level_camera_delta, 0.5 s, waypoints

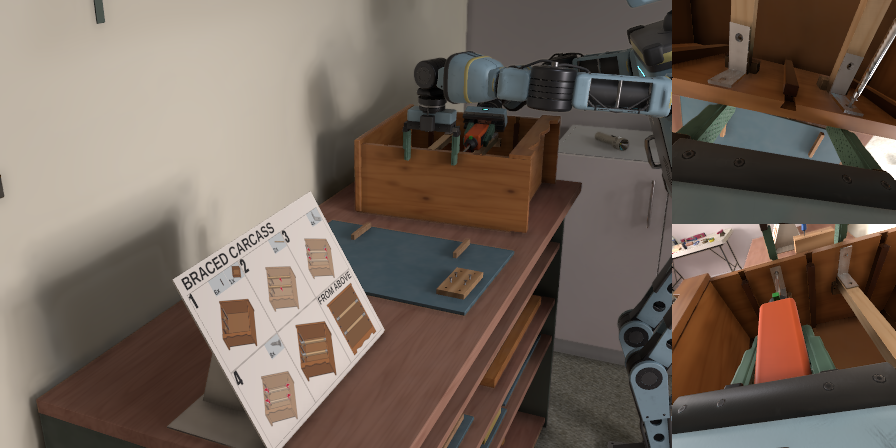R 358 575 2067, -38 39 -84, -91 0 41, 42. L 221 574 1917, -1 100 -1, 91 1 -41, 110. Base. Camera 750, -1 36 93, 100 2 0

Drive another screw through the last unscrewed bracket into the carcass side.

R500500496500500500490 L500500500500500500500 B500500500
